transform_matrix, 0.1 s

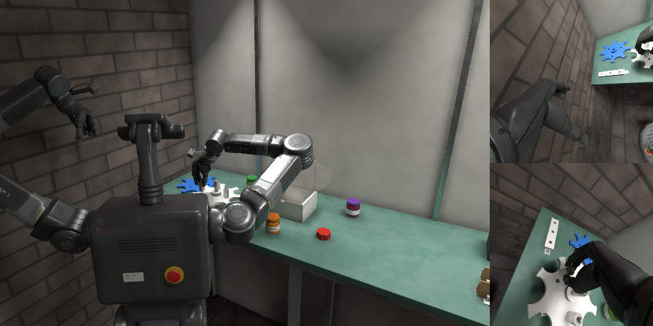R 486 -87 120, 0 1 -100, 80 60 1, 14, tips 16 32 124, 24 62 125, 7 60 125, -10 43 56, -22 41 51. L 316 256 375, 0 0 -100, -100 0 0, 96, tips 15 12 123, 21 -106 124, 4 -106 125, -13 -107 122, -28 -104 102. Base. Camera -767 -219 687, 93 -3 -36, -5 -100 -3
right matrix: -0.604 0.797 0.002 0.486 0.797 0.604 0.008 -0.087 0.005 0.006 -1.000 0.120; gripper: 0.014; thumb: 0.016 0.032 0.124; index: 0.024 0.062 0.125; middle: 0.007 0.060 0.125; ring: -0.010 0.043 0.056; little: -0.022 0.041 0.051
left matrix: 0.001 -1.000 -0.001 0.316 -1.000 -0.001 -0.002 0.256 0.002 0.001 -1.000 0.375; gripper: 0.096; thumb: 0.015 0.012 0.123; index: 0.021 -0.106 0.124; middle: 0.004 -0.106 0.125; ring: -0.013 -0.107 0.122; little: -0.028 -0.104 0.102
base: 0.000 0.000 0.000

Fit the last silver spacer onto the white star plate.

right matrix: -0.613 0.790 0.001 0.480 0.790 0.613 0.008 -0.099 0.006 0.006 -1.000 0.113; gripper: 0.000; thumb: 0.016 0.052 0.117; index: 0.022 0.051 0.121; middle: 0.006 0.050 0.121; little: -0.021 0.041 0.051
left matrix: 0.001 -1.000 -0.001 0.316 -1.000 -0.001 -0.001 0.256 0.001 0.001 -1.000 0.375
